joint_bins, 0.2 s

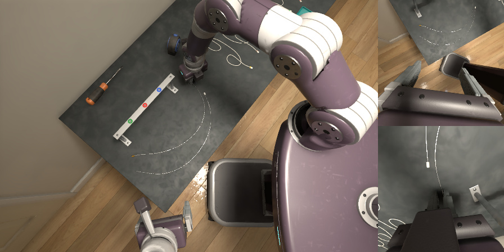R joints 42 62 24 82 0 11 -165, 354 -451 834, 1 -1 -100, 84 54 0, 16. L joints -13 17 32 97 36 36 86, 417 25 1084, -2 -35 -94, -97 -21 10, 94. Torso joints 843. Camera 372 -48 1719, -1 -23 -97, -100 -2 1

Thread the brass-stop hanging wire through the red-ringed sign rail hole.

126 121 133 137 128 122 136 43 128 128 128 128 128 128 128 255 128
